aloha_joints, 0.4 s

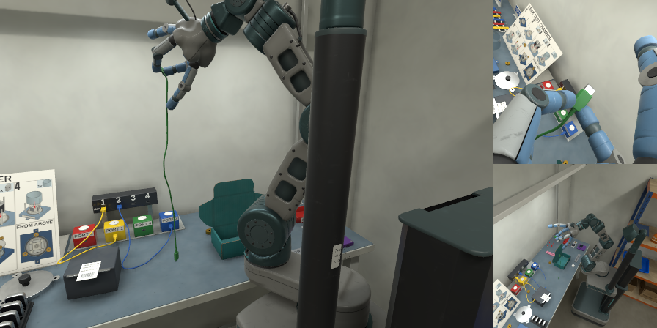R joints -30 -10 -34 78 10 73 97, 441 250 575, 71 53 -47, 48 -85 -23, 8, tips 0 -11 157, 97 0 156, 0 16 158, -97 0 156. Torso joints 569. Base. Camera -309 400 543, 86 -44 -27, -45 -89 0
[-0.529, -0.172, -0.591, 1.369, 0.177, 1.275, 1.690, 0.05, 0.000, -0.011, 0.157, 0.097, 0.000, 0.156, 0.000, 0.016, 0.158, -0.097, 0.000, 0.156, 0.569, 0.000, 0.000, 0.000]

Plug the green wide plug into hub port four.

[-0.540, -0.160, -0.611, 1.408, 0.178, 1.262, 1.690, 0.00, 0.000, 0.020, 0.134, 0.097, 0.000, 0.156, 0.000, -0.036, 0.102, -0.097, 0.000, 0.156, 0.569, 0.000, 0.000, 0.000]
